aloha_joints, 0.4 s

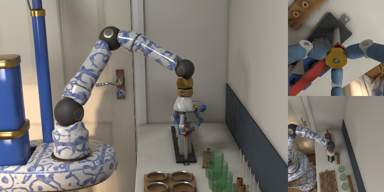R joints -52 38 -68 103 39 66 139, 504 26 122, 1 0 -100, -98 -21 -1, 29, tips 0 -23 132, 21 11 132, -17 12 131. Torso joints 463. Base. Camera 361 -1640 720, -1 97 -26, 100 0 -3
[-0.911, 0.669, -1.185, 1.801, 0.684, 1.146, 2.432, 0.20, 0.000, -0.023, 0.132, 0.021, 0.011, 0.132, -0.017, 0.012, 0.131, 0.463, 0.000, 0.000, 0.000]

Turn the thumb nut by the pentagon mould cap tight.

[-0.904, 0.658, -1.168, 1.802, 0.671, 1.138, 2.378, 0.29, 0.000, -0.029, 0.132, 0.025, 0.015, 0.132, -0.024, 0.014, 0.132, 0.463, 0.000, 0.000, 0.000]
